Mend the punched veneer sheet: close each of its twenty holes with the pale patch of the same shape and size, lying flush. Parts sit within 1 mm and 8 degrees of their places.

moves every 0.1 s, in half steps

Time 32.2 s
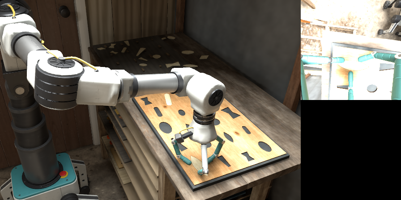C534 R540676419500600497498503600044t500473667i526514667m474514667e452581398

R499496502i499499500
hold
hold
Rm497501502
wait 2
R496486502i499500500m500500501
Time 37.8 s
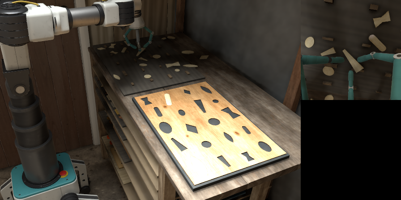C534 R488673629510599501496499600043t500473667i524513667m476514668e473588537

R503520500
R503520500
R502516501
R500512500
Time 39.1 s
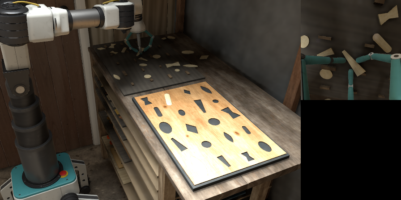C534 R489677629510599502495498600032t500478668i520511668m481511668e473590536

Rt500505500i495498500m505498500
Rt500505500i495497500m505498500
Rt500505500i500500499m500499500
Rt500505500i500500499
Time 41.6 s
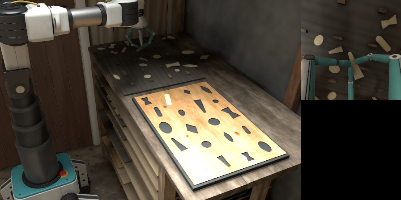C534 R492669622510599503490498599012t500494667i517511667m490505664e478586531

R569478362496472502500m499501501e572476371
R574486350495470503500e564486362
R574492350495470503500e552490363
R574494350495470503500t500502499e541492364
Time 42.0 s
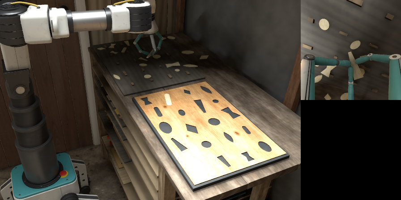C534 R505667596508600502473500596013t500494667i517511667m489506665e489582507

R573498352495470503500e530492367
R573498352495470503500e522494371
R573498352495472503500e514494377
R573498352495472503500e505496375
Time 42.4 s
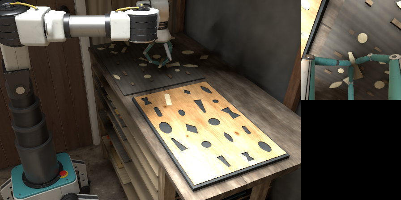C534 R518667571506600501456502590013t500494667i517511667m489506665e494581483

R574498353495470503500e499494382
R574498353496470502500e493496388
R574498353496470502500e488496395
R574496353496470502500
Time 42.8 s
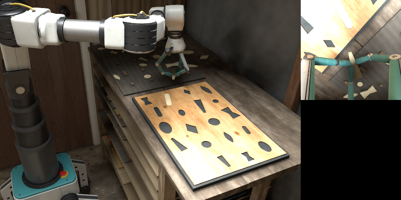C534 R532667545505600500441503580013t500494667i517511667m489506665e493580463

R573496352495470503500
R573498352495470503500
R573500352496472502500e477500422
R573500354496474502500e477498432
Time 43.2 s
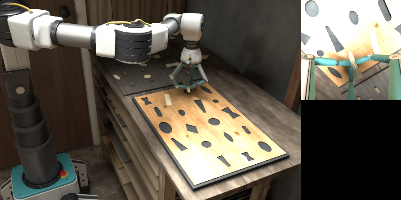C534 R545668519503600499427503569013t500494667i517511667m489506665e489580448

R566500369497480500500e481500446
R553504390497488500500e483504459
R535514422
R522520453
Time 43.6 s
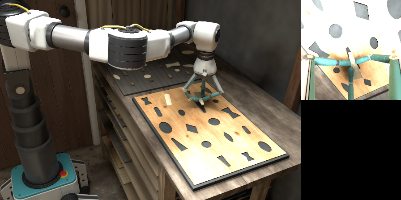C534 R554669501502600498423503563013t500494667i517511667m489506665e486580439

R510520479498498499500
R502516494
hold
hold
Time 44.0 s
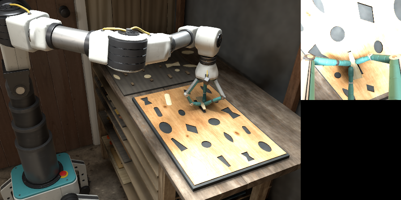C534 R555672499503600498422504563013t500494667i517511667m489506665e486582439

Ri495495497
hold
hold
hold
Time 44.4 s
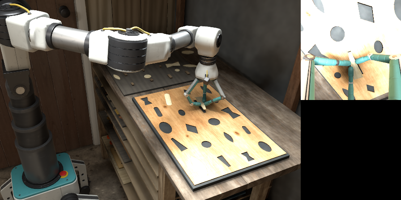C534 R555672499503600498422504563013t500493667i517510667m489506665e486582439

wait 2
R497506503500494500500
R498512506500486500500
R498518506
R499516504500492500500
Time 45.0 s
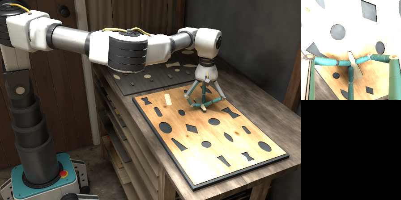C534 R555674500503600498419503558013t500493667i517510667m489506665e486583439

R497510503
R496506502
R496502502
hold
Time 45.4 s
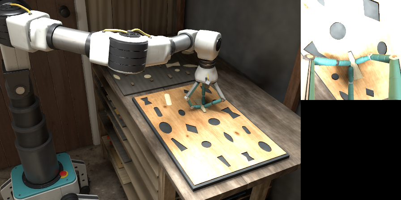C534 R555676500503600498418503557013t500493667i517510667m489506665e486583440

Rt500502499i496496498
Ri495496497
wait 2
Rt500501499i497498499
Rt500500501i500500501
Rt500499500i501500500m499501500
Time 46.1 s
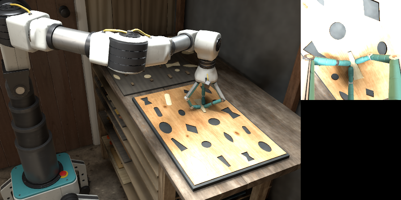C534 R555676500503600498418503557013t500493667i517510667m489506665e486583440

Rt500498500i502501500m498501500
Rt500496500i503501499m497501500
R497498500t500496501i503502500m497501500
Rt500485501i508504500m492505501
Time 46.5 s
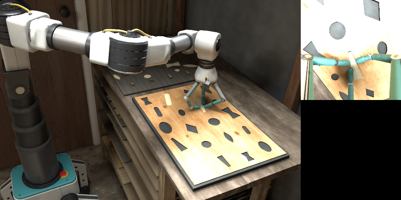C534 R555676500503600498418503557019t500491667i520512667m487507665e486583440

Rt500483501i506503501m491506502
Rt500484500
Rt500492500m496503502
Rt500501500i496498500m501500502
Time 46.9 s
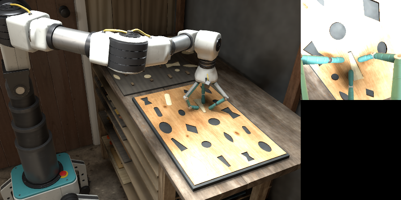C534 R555676500503600498418503557041t500472667i525514667m480512665e486583440

Rm501499502
Rt500504500i496498500m501499502
Rt500502499i498499499m502499500
Rt500508496i491495496m509495497
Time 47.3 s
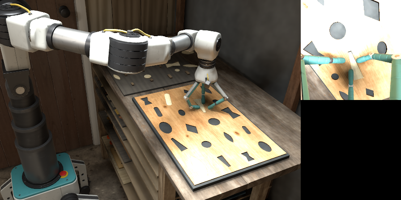C534 R555676500503600498418503557034t500476667i521512667m481511666e486583440

Rt500513493i485491492m514492493
Rt500512494m512493494
Rt500494505i507504505m491505505
Rt500490507
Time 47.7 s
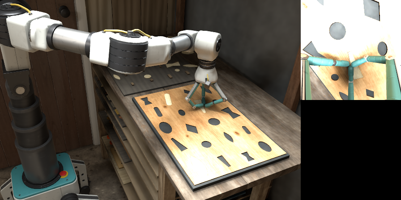C534 R555676500503600498418503557010t500486662i509505662m492505662e486583440

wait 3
Rt500499501
R497496500
hold
Rt500498500
hold
Rt500499500
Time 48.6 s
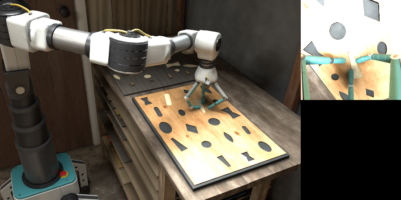C534 R555676500503600498418503557032t500478668i519511668m481511667e486583440

Rt500501500
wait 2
R496486502t500502499i498499499m502499499
R496474505t500504498i495497498m505497498
R492462522500496500500t500506496i492495496m508495496
R485458545500492500500t500499501i501500501m499500501
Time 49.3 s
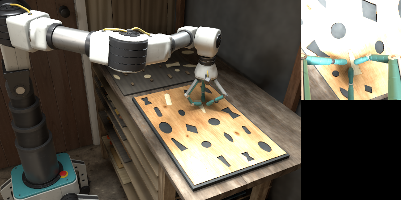C534 R554672501503600498418503557019t500483665i513507665m487508665e486582439

R476462585500482500500i504502502e517484544
R468470620500476500500e523486565
R461480643500472500500e527492585
R457486651500470500500e527498594
